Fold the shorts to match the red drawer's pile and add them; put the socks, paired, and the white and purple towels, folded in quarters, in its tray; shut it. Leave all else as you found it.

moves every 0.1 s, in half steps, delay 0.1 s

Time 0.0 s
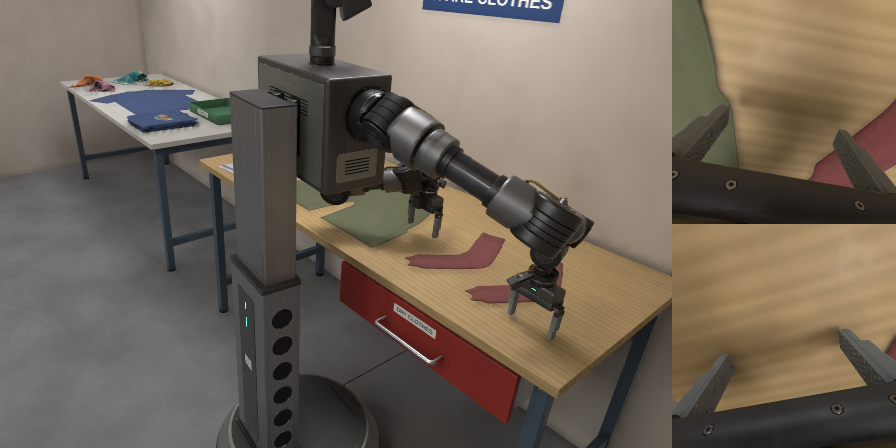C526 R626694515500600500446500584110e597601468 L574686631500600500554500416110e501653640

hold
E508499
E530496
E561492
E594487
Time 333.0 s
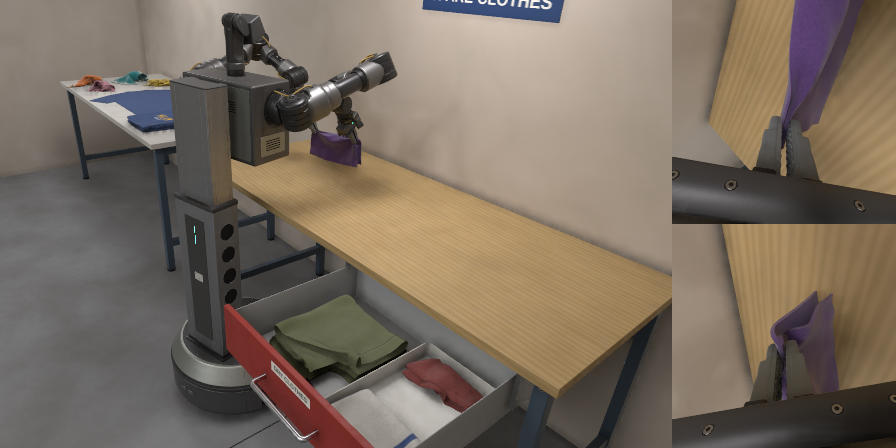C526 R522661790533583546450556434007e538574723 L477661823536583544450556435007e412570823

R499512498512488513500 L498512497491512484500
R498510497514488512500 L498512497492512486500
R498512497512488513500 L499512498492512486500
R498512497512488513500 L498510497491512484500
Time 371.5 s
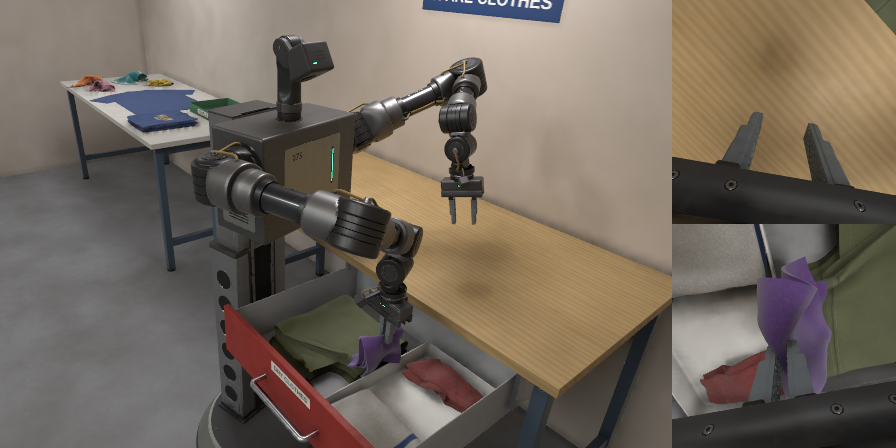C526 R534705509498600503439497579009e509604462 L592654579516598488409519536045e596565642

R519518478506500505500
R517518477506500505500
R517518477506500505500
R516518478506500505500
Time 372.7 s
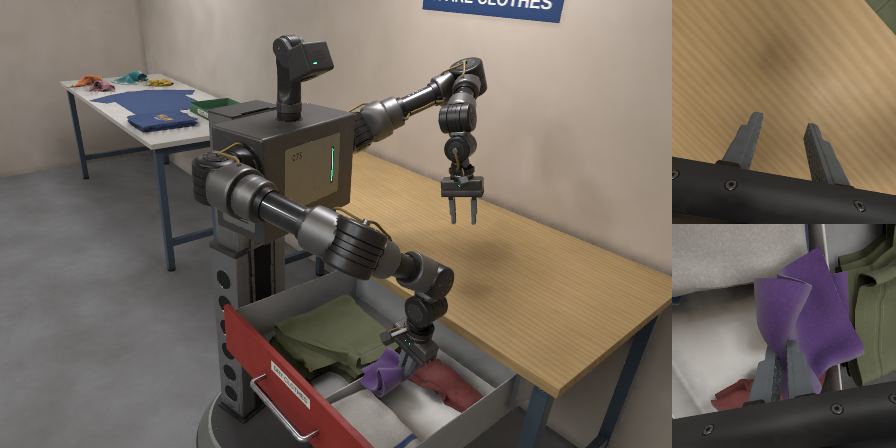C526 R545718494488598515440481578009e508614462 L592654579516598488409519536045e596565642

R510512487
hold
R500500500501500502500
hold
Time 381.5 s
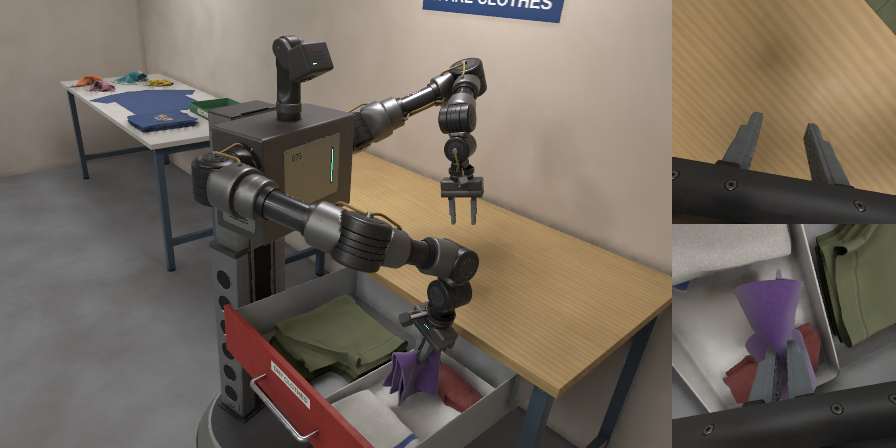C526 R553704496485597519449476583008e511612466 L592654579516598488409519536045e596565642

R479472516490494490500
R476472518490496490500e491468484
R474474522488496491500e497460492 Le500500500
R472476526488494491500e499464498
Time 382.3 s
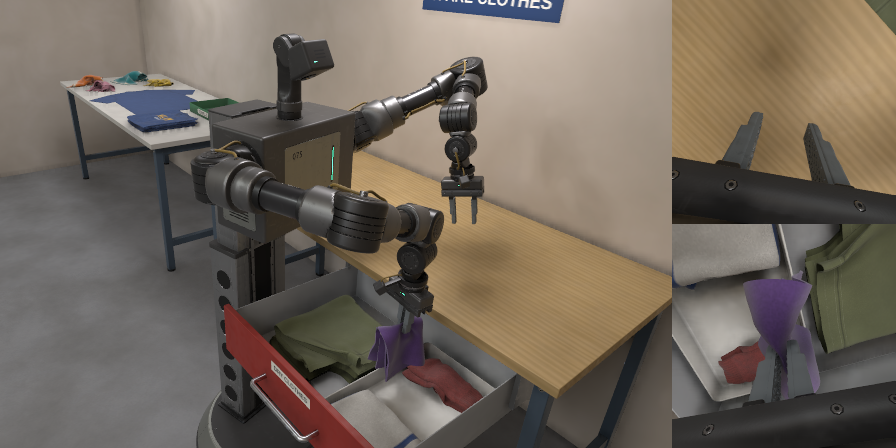C526 R543692506497600504442495581008e508600461 L592654579516598488409519536045e596564642

R465490537488494491500e516472528
R466488538490496493500e517480529
R465496539492498493500e520492533
R463502541494498495500
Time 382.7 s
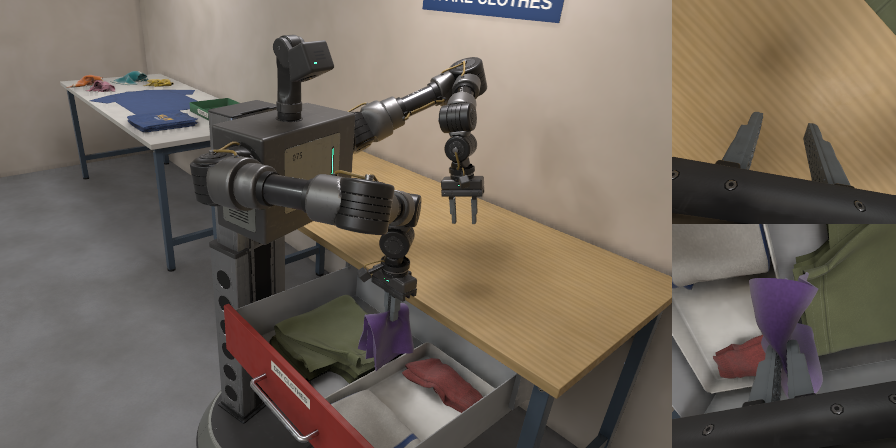C526 R535691514503600496439505579008e511594467 L592654579516598488409519536045e595564642

R464498542494498495500e523490543
R462502546495498496500e528478557
R460502550495500496500e528478564
R462502546495500496500e526490561
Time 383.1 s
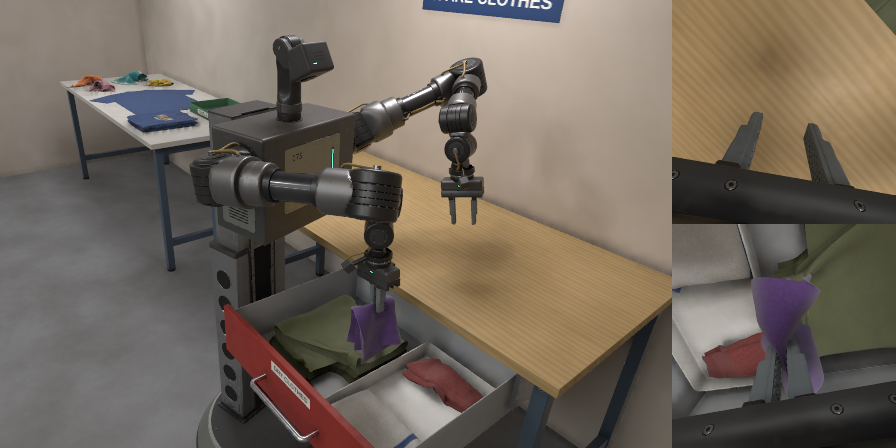C526 R527691525506599492439510578008e517591479 L592654579516598488409519536045e596564641

R473506528496500498500
hold
hold
hold
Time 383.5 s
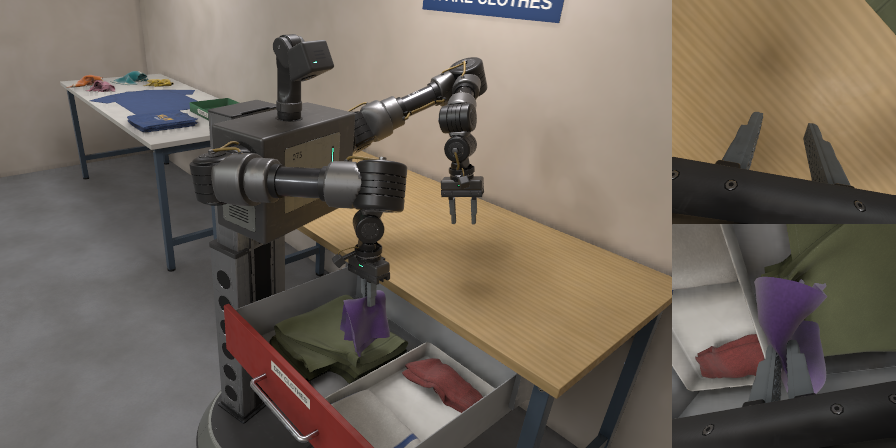C526 R524691529507599490439512578008e519591484 L592654579516598488409519536045e596564642

hold
hold
hold
R500500500
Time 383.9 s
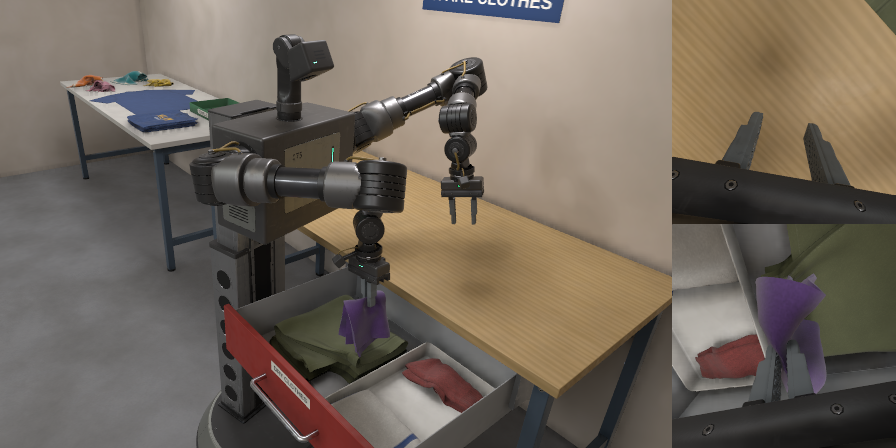C526 R524691528507599491439512578008e519591483 L592654579516598488409519536045e596564642

hold
hold
R500498500499500498500
hold
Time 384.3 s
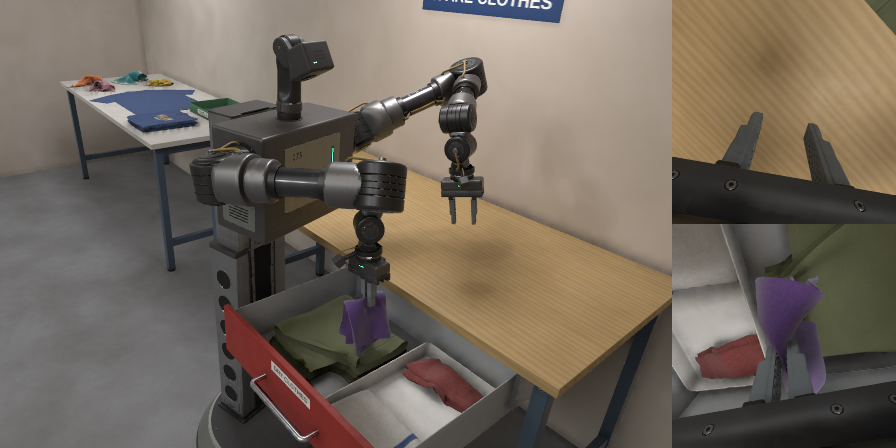C526 R524691528507599491439512578008e519591484 L592654579516598488409519536045e596564642

R500500500
hold
hold
hold
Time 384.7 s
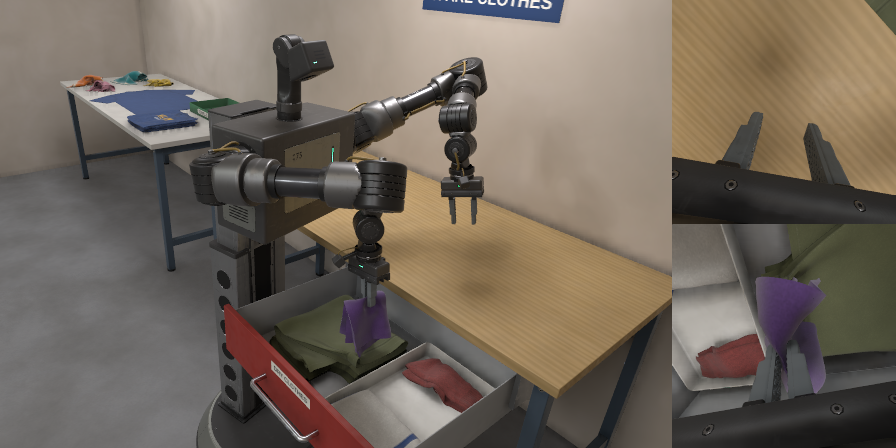C526 R524691528507599490439512578008e519591484 L592654579516598488409519536045e596564642

hold
hold
hold
hold
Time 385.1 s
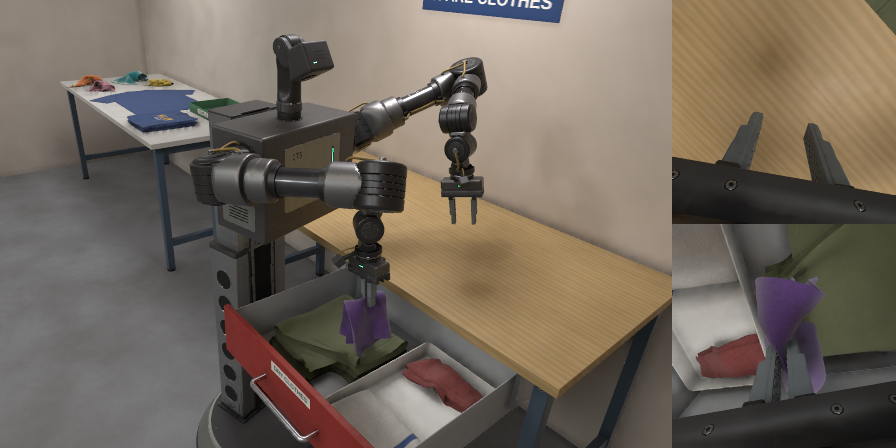C526 R524691529507599490439512578008e519591484 L592654579516598488409519536045e596564642

hold
hold
hold
hold
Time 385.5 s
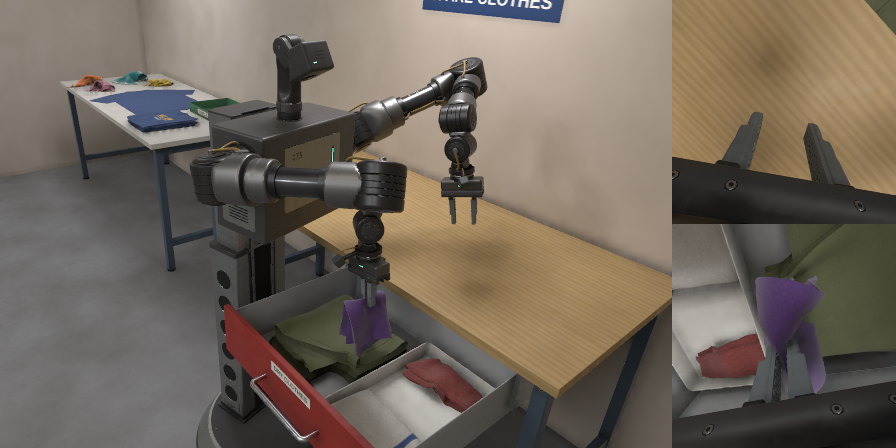C526 R524691529507599490439512578008e519591484 L592654579516598488409519536045e596564642

hold
hold
hold
hold
hold
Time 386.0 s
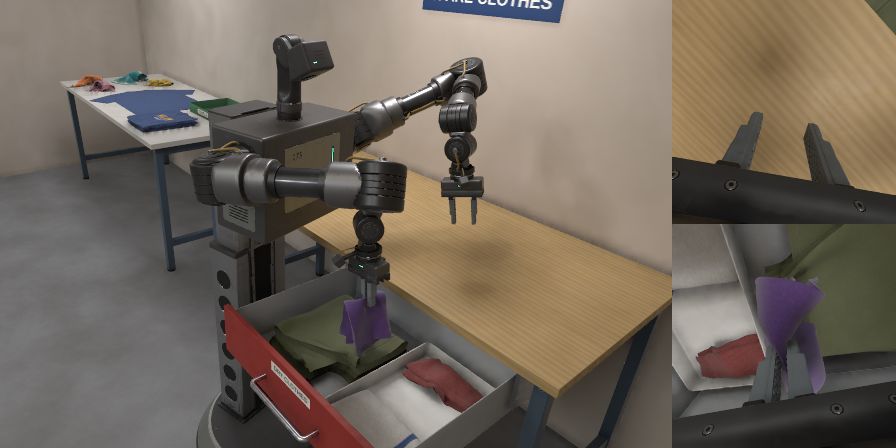C526 R524691529507599490439512578008e519591484 L592654579516598488409519536045e596564642

hold
R500514500500500500500
R500530500
R500534500501500502500
R502526499
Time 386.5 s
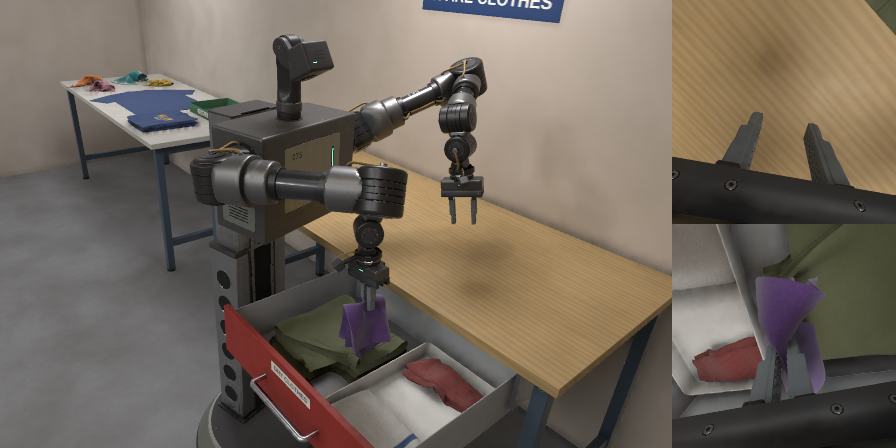C526 R524695529507599491439511578008e520594484 L592654579516598488409519536045e596564642

R504520495503500500500
R507512490503500500500
R514508482504500502500
R519506475
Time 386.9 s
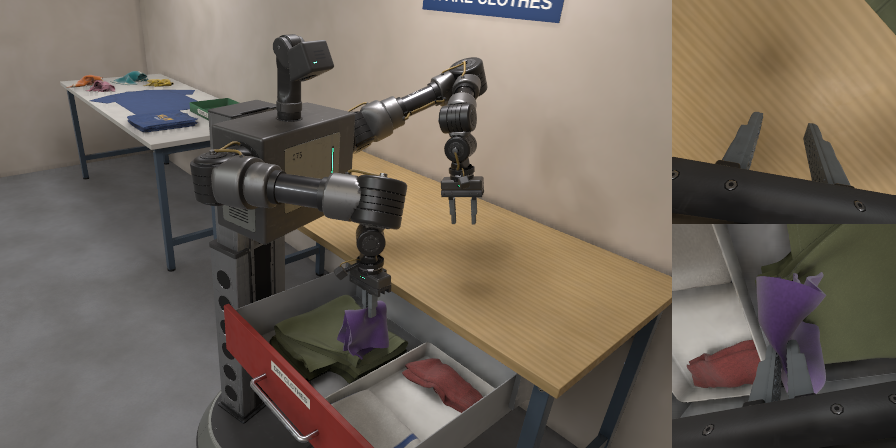C526 R525699527506600493439509579008e519598481 L592654579516598488409519536045e596564642

R523506470501500502500
R524504469501500502500
R526504468504500502500
R524506469
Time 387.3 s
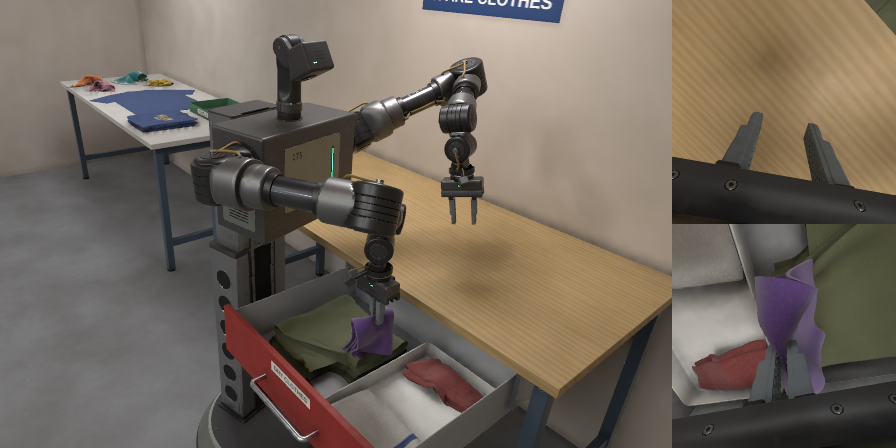C526 R530700521504600495439507579008e516599475 L592654579516598488409519536045e596564642

R521510471504500502500
R519512475505500504500
R519512475506500505500
R517514477506500505500e488506481
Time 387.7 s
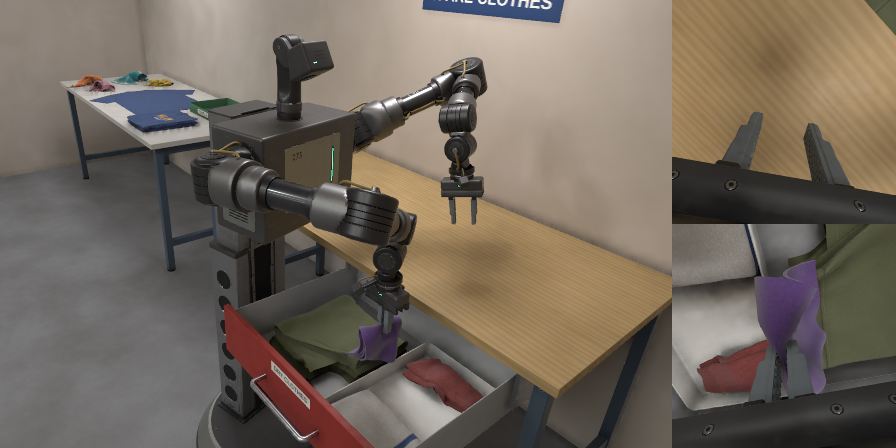C526 R534703515502600498439503579008e513601470 L592654579516598488409519536045e596564642

R517516477508500507500e491506484 Le498502501
R517516477508500507500
R517514477508500504500
R515520476506500505500
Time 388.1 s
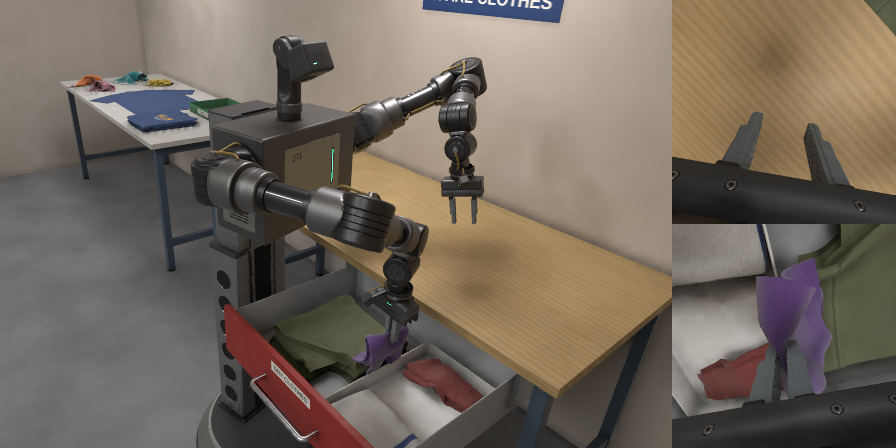C526 R538706510497600503439496579008e511602466 L592654579516598488409519536045e595564642

R517516479506500505500
R517516479506500505500
R515516481506500505500
R515514481506500505500
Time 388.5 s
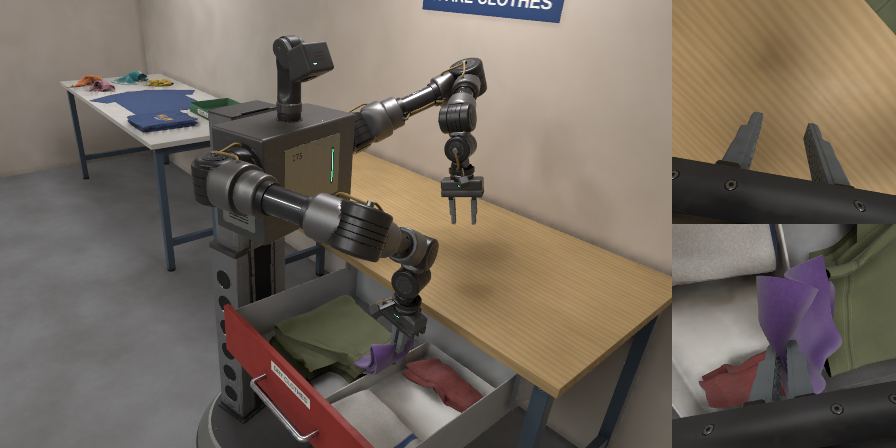C526 R541709506494600507439491579008e510606464 L592654579516598488409519536045e595565642

R515514481505500504500
R514514479505500504500
R513516480505500504500
R514514482505500504500
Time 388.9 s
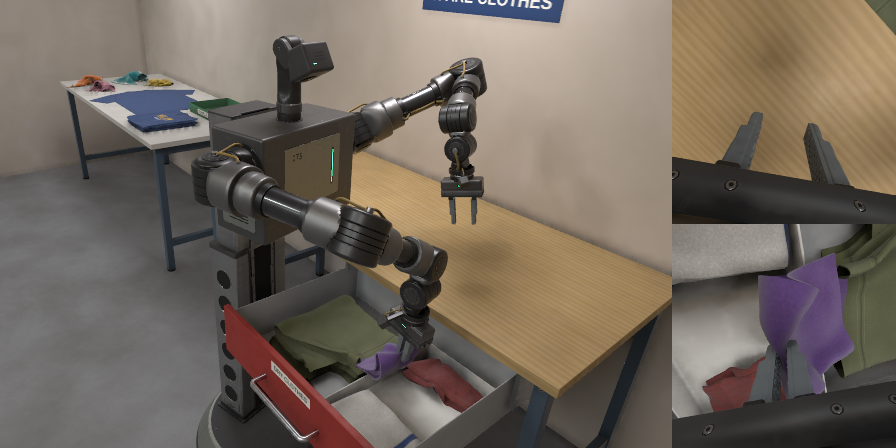C526 R545713502491599511439486578008e510608464 L592654579516598488409519536045e595565642

R515514483505500504500
R513512485505500504500
R507508490
hold
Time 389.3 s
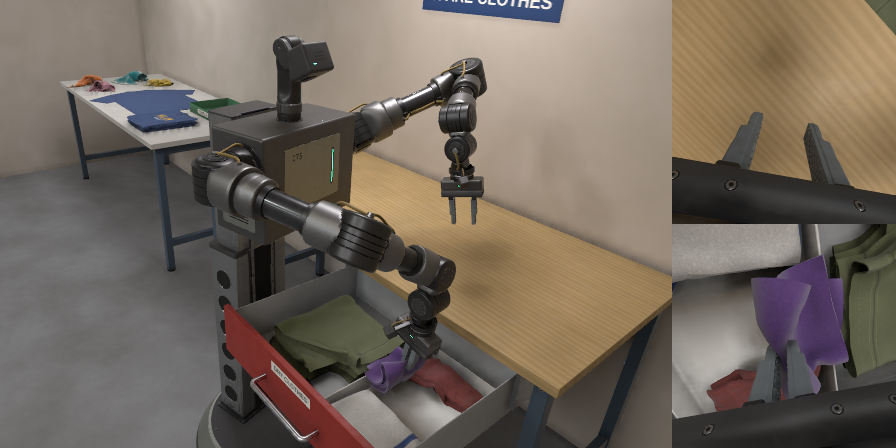C526 R547715498489598514440482578008e510611465 L592654579516598488409519536045e595565642

hold
hold
hold
hold
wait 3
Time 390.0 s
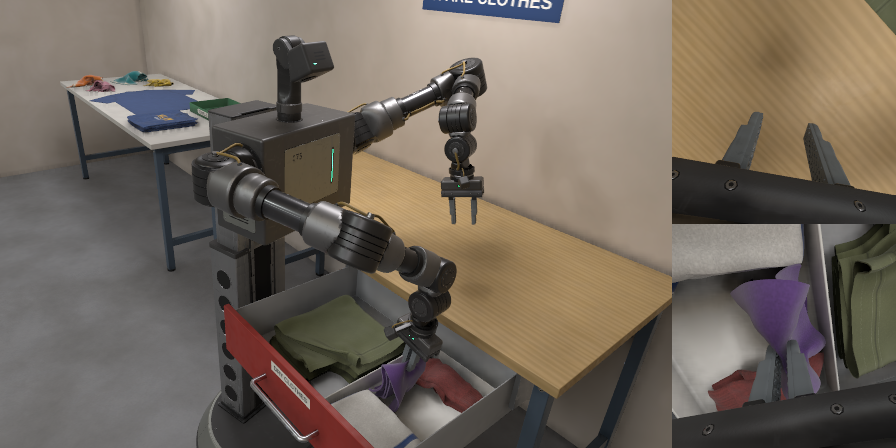C526 R548716498489598514440483578008e510611465 L592654579516598488409519536045e595565642

R495500494501498502500
R493500488504496502500
R492500483504494502500
R494502482503494500500
R495502484503494500500
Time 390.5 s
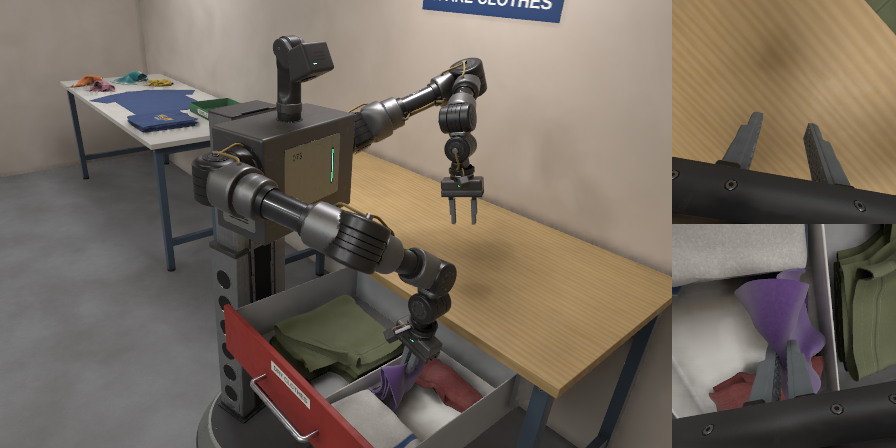C526 R547716496488598515438481576008e509611463 L592654579516598488409519536045e595565642

R496500485503494500500
R498500487503494500500
R498502484
R499502483501496502500
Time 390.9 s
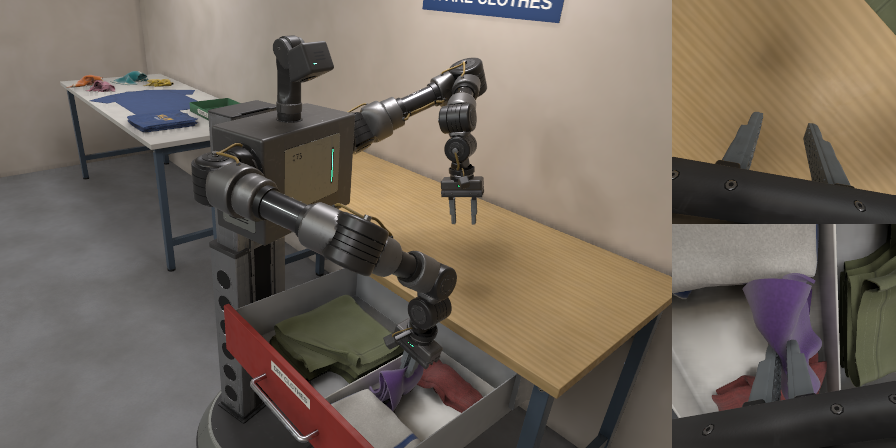C526 R546716492488598516435480573008e508611462 L592654579516598488409519536045e595565642

R501502484
R501504484503496500500
R501506484
R502506483503496500500
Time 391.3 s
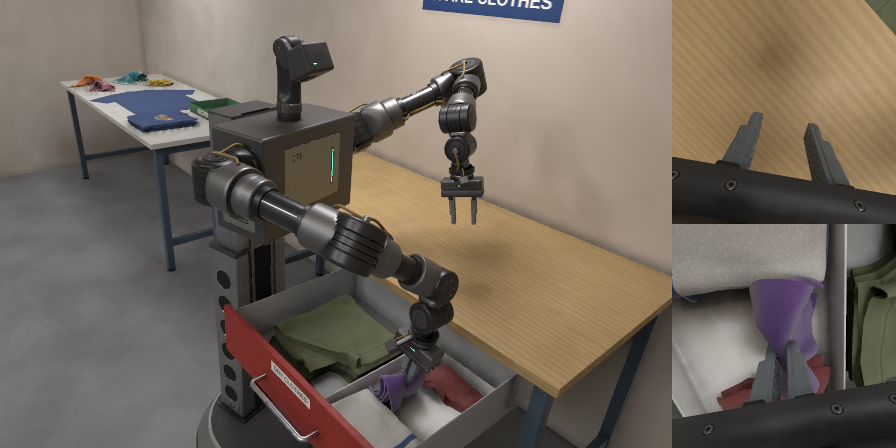C526 R546717489487598516434479572008e507611461 L592654579516598488409519536045e595565642

R503504485
hold
R502500499
R500500500
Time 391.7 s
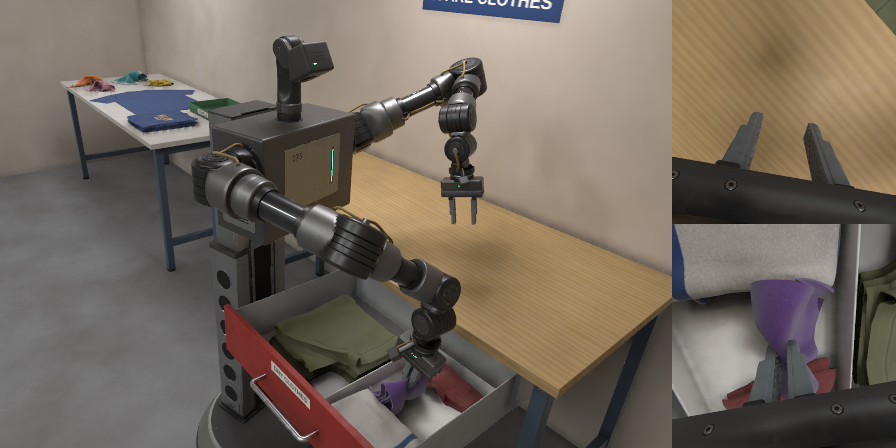C526 R546718486487598517433479571008e507612461 L592654579516598488409519536045e595565642

hold
R500500500
R507504500501498502500
R515508496
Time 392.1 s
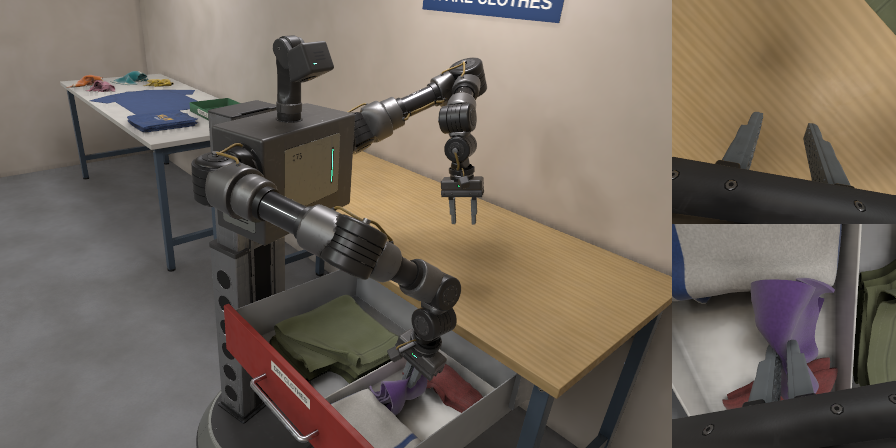C526 R547718486487598517433479571008e507612461 L592654579516598488409519536045e595565642

R519510495501498502500
R519512495503498500500
R518514497
R516514495
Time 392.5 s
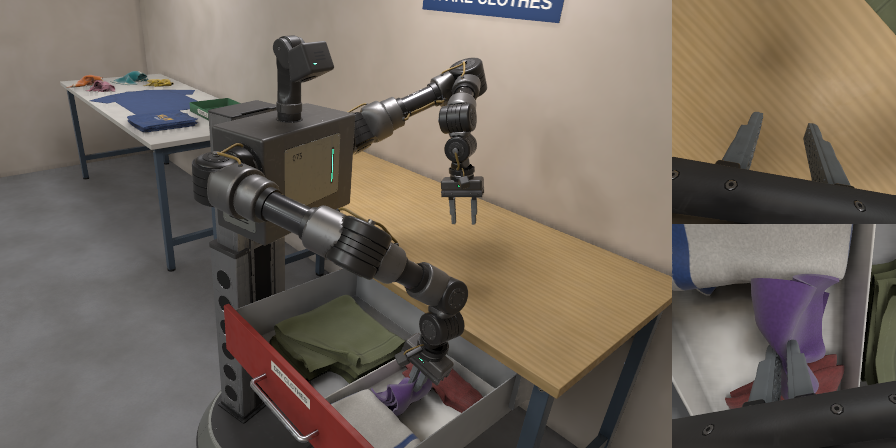C526 R551720485486597518432477570008e510615465 L592654579516598488409519536045e595565642

R515514493501498502500
R515514493
R515514493500498500500e507524520
R515516493499498498500e505526516
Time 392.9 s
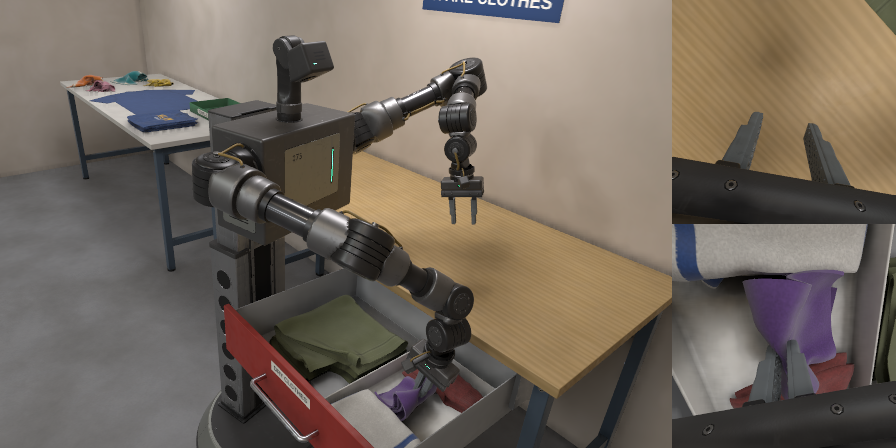C526 R554723484485597519432476569008e512618469 L592654579516598488409519536045e595565642

R514518492499498498500e505526519
R514518492499498498500e507526525
R514518492498500497500e507524525
R512518493e507524525
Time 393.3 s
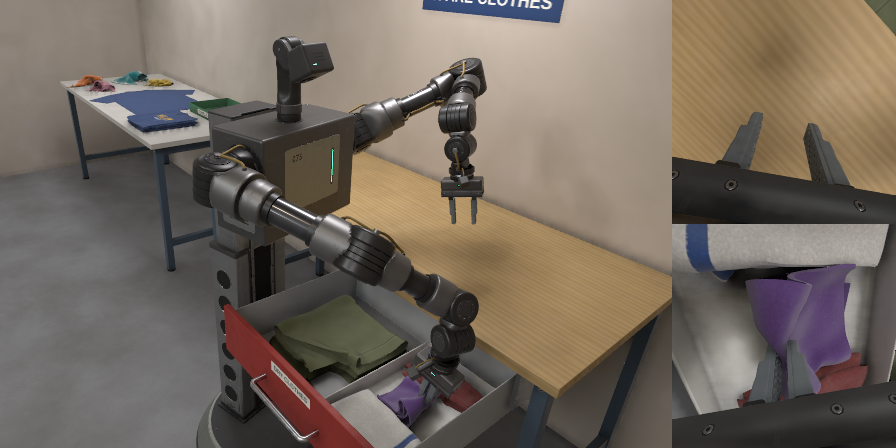C526 R557727482486598517431478569008e513624473 L592654579516598488409519536045e595565642

R511518492e505524524
R510518490496498498500e504524522
R510516490495498496500
R509514488494500495500
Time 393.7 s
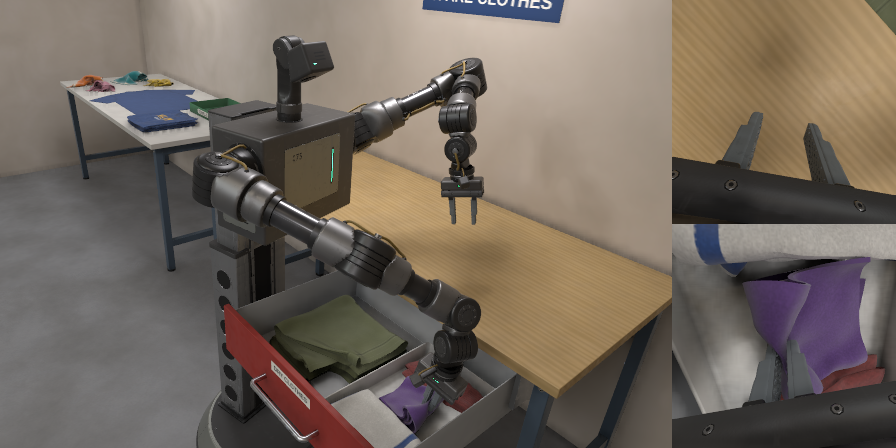C526 R560731480488598515431480569008e514629478 L592654579516598488409519536045e595565642

R509514488494500495500
R509512488494498495500
hold
R503504498498500497500
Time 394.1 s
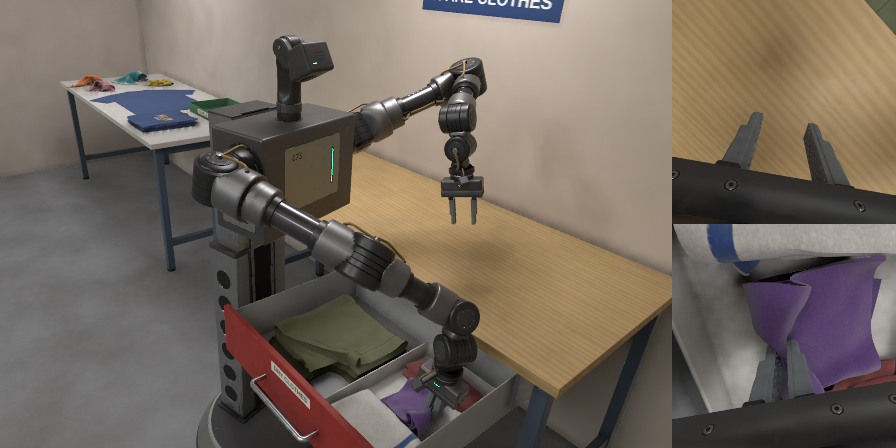C526 R561733478491599511430485570008e515631480 L592654579516598488409519536045e595565642

hold
R500500500
hold
R502500499499498498509
R503500498498500497500
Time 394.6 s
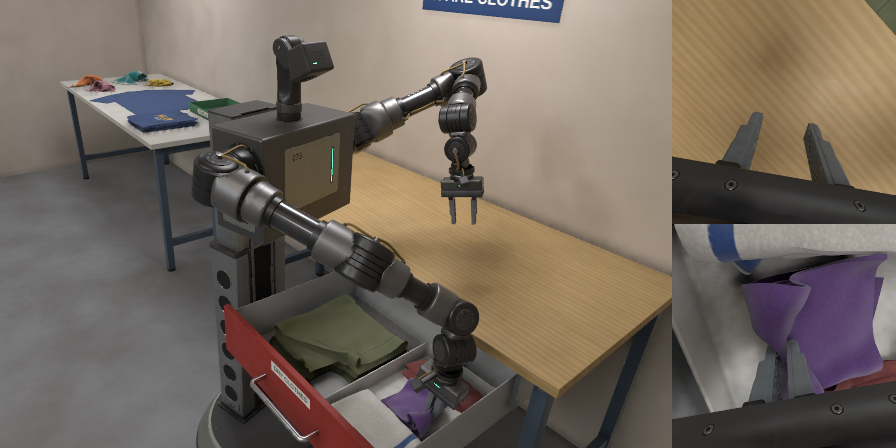C526 R561734478491599511430486570008e514631480 L592654579516598488409519536045e596565642

R504498495495502496510
R505498494495502496505
R505498494495502496504
R505498494494502495500
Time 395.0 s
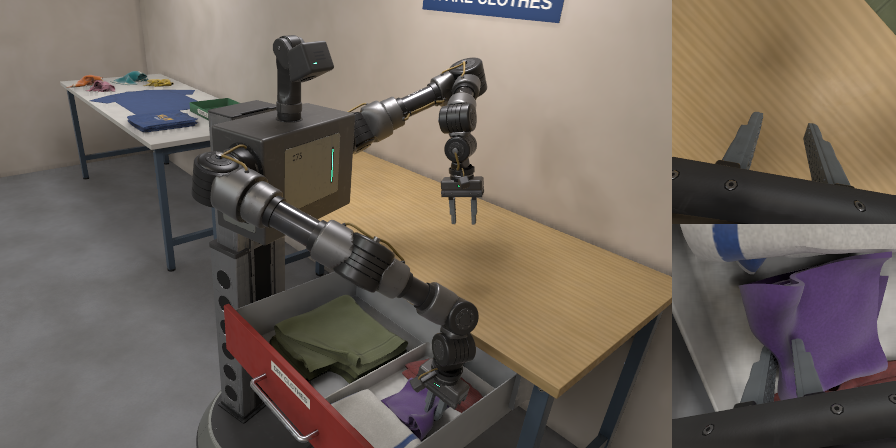C526 R562733477493599508431489571016e514631478 L592654579516598488409519536045e596565642

R504498492494502495507
R506498491492502493500
R507496490490502493503
R507496490490502493500
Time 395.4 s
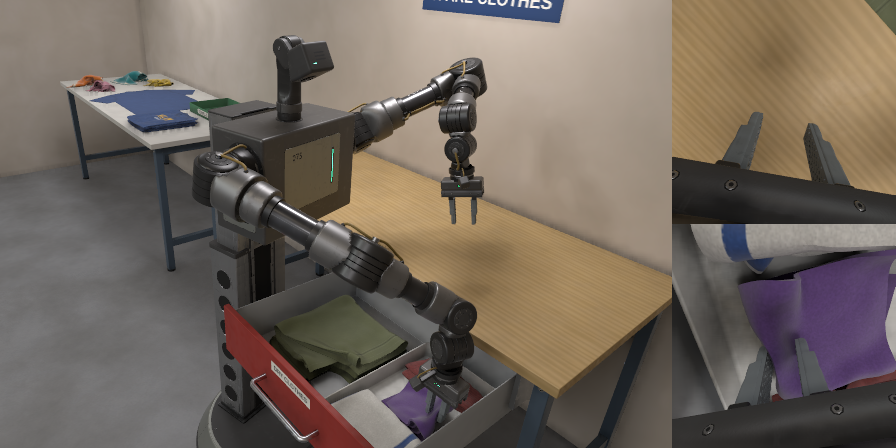C526 R563733476497600504431495573025e513629476 L592654579516598488409519536045e595565642

R507494492491502492503
R507494492491502492500
R507490492490502493500
R506480491492502493500
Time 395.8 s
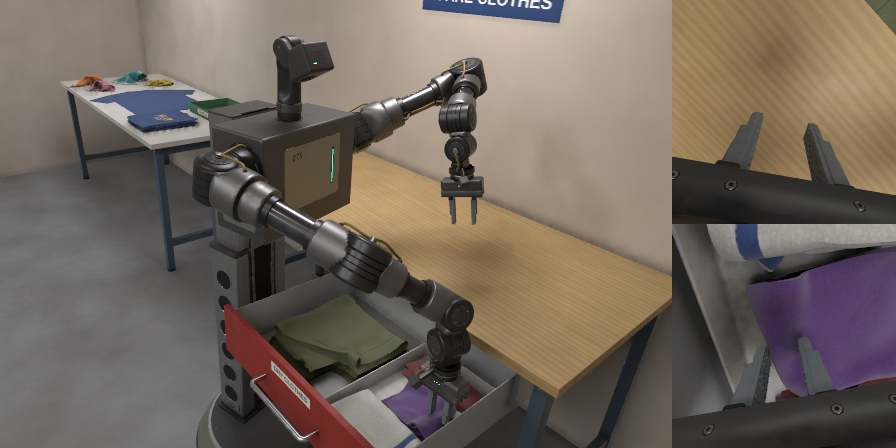C526 R565732474503600497432504574031e512628473 L592654579516598488409519536045e595565642

R505468494494502495500
R502456493495504496500
R500450497498504497506
R498448497499504498500
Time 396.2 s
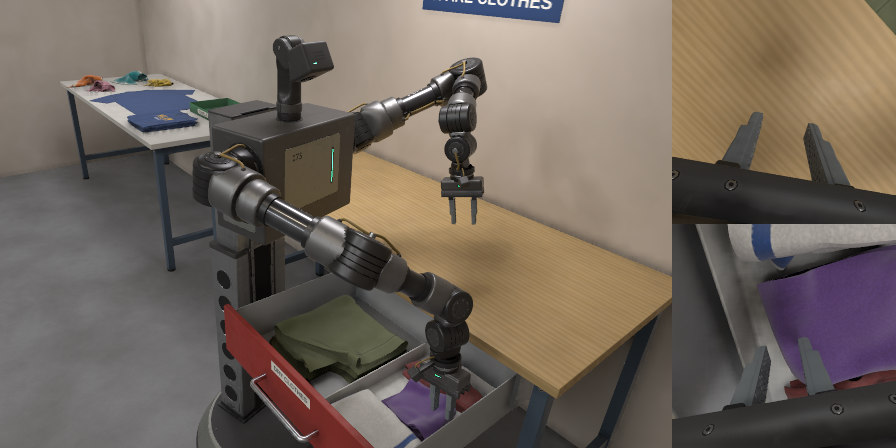C526 R566725472507599491435511575031e510621468 L592654579516598488409519536045e596565642

R493452500501502502509
R484454502504502502500
R479452506504504502503e488458474
R472452506504504505500
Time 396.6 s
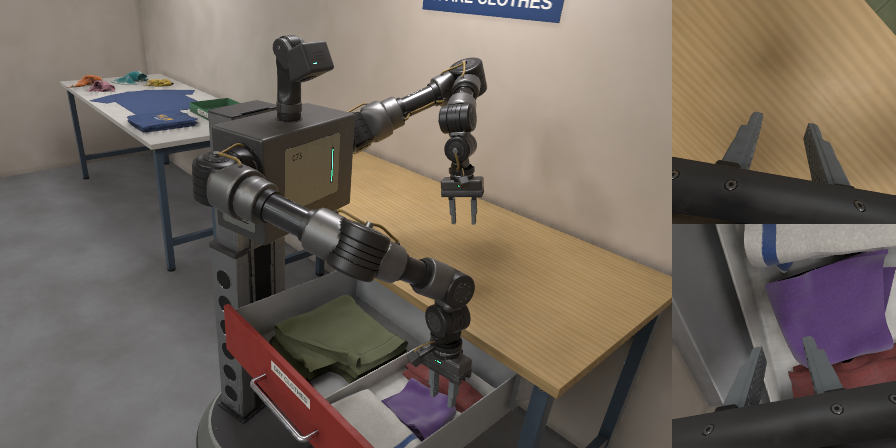C526 R564716472507599492436511576040e509615464 L592654579516598488409519536045e595565642

R467452510504502505503
R460452510504502502500
R457454513504502502504
R451450512504504502500
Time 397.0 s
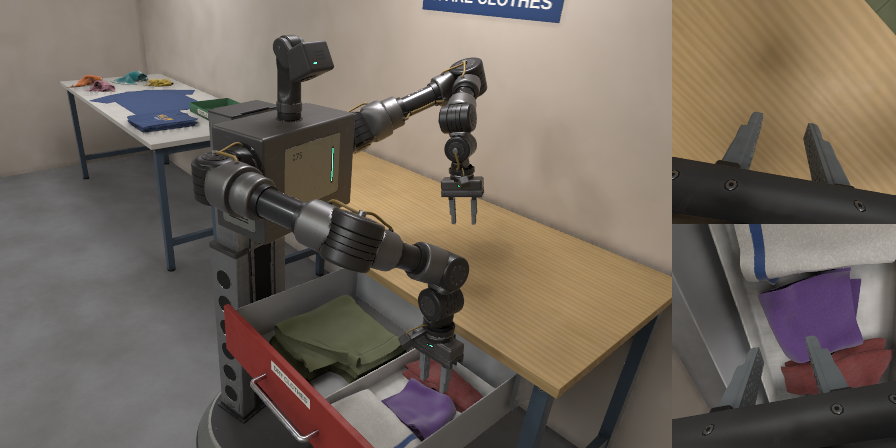C526 R556704474505600494437508578050e503605456 L592654579516598488409519536045e596565642

R452454514502504503500
R469470509502502503500
hold
R498500501
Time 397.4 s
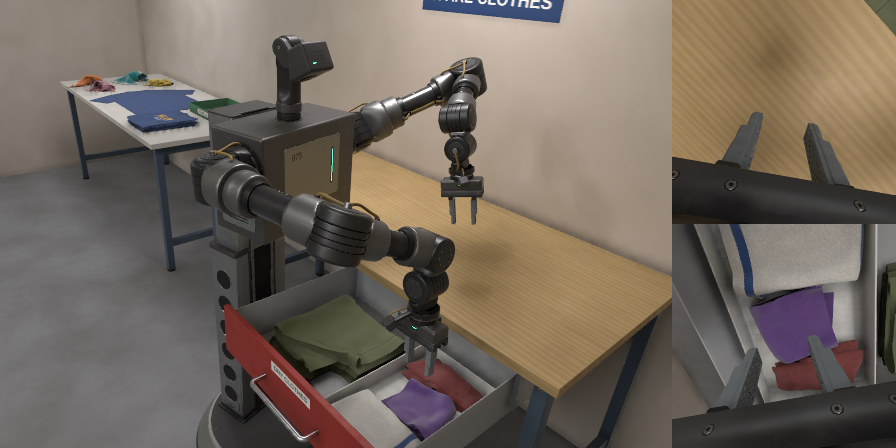C526 R549697477504600495439506579050e500601452 L592654579516598488409519536045e596565642

hold
R494500499
R473496491
R447494480501500502500
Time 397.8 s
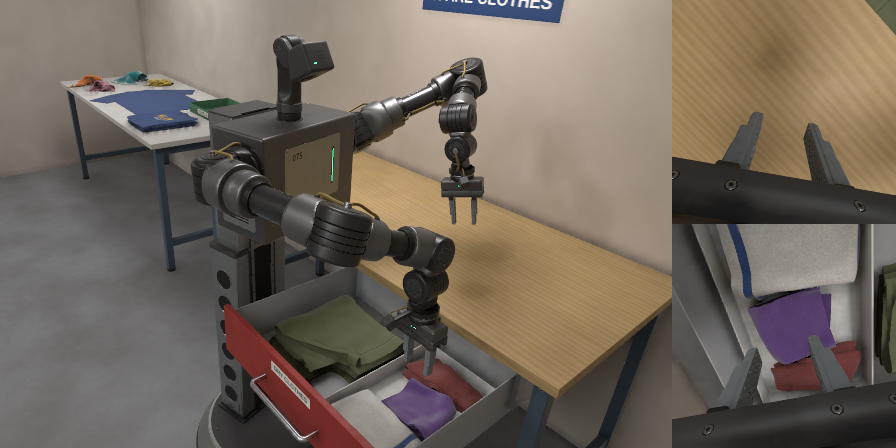C526 R548697477503600496439505579050e499601452 L592654579516598488409519536045e596565642

R431494475504500502500e450488455
R428494475 Le500500500
R429494476
R429494476502500503500e445492461
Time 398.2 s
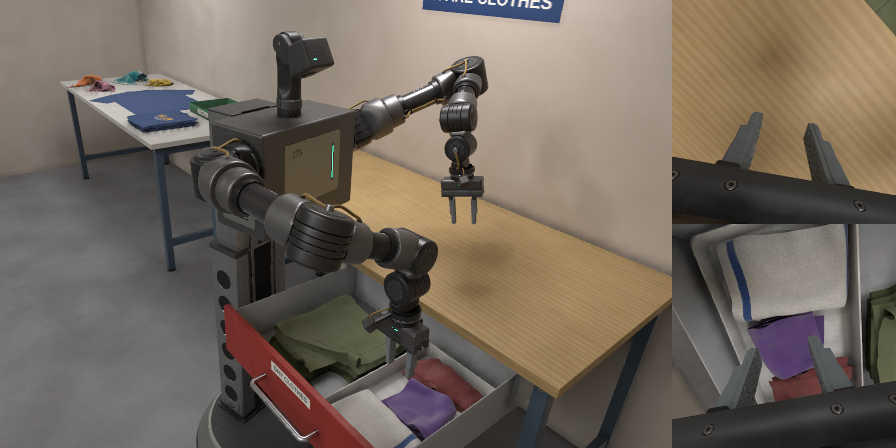C526 R536695472502600497439504579050e490599443 L592654579516598488409519536045e596564641

R433486475 Le498498501
R432492476502500503500
R427496477502500503500e440494468
R436490476e444486472
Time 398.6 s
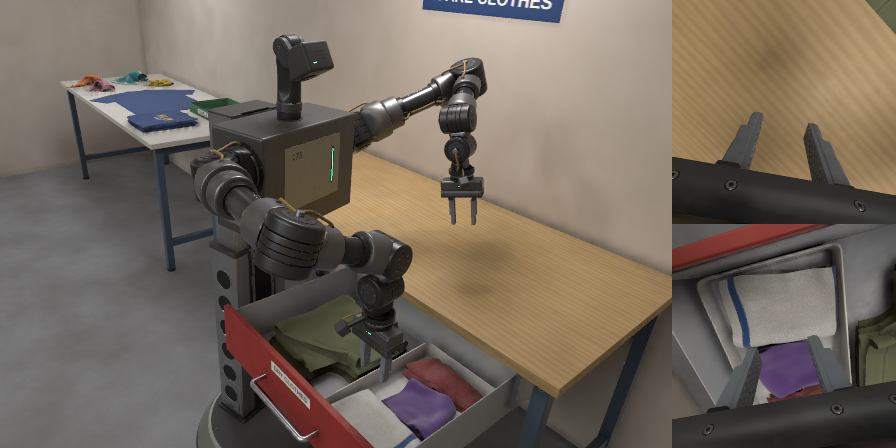C526 R521694467501600499439502579050e478599435 L592655579516598488409519536045e596565642

R456496486501500502500
hold
hold
R503500500
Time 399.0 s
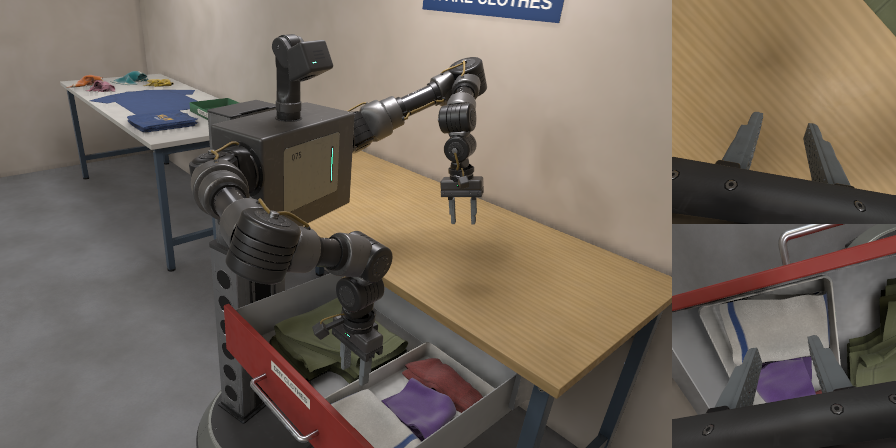C526 R512693464500600500439501579050e470597431 L591654579516598488409519536045e596564642

hold
hold
R466500488507500492493
R435500477513500485487
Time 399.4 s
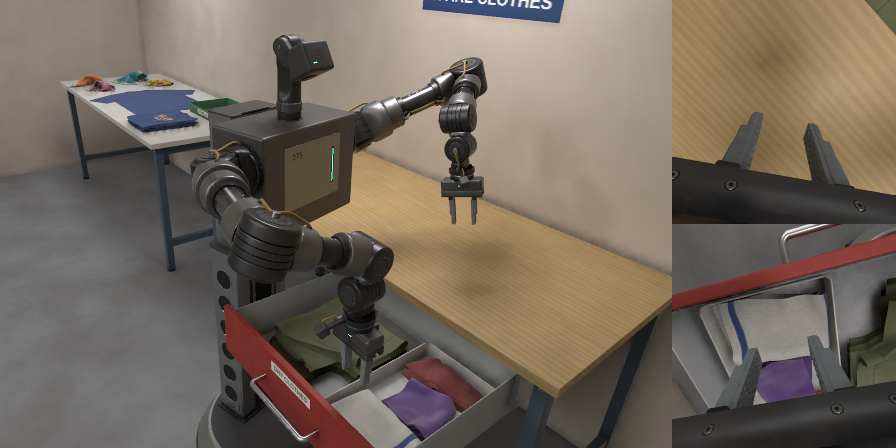C526 R512693464500600500439500579050e470597431 L592654579516598488409519536045e596564642

R420500471515500481500
R422500474515500481488
R427498480515500481500
R435498487517500479494
